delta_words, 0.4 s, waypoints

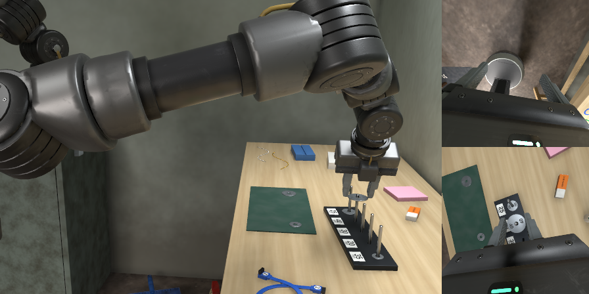R 284 321 874, 7 87 49, 99 0 -14, 38. L -353 256 931, 0 100 0, 97 0 -22, 110. Camera 399, 0 26 97, 100 -1 0

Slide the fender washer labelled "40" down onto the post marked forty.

R down 35 near 1 close 9 L right 0
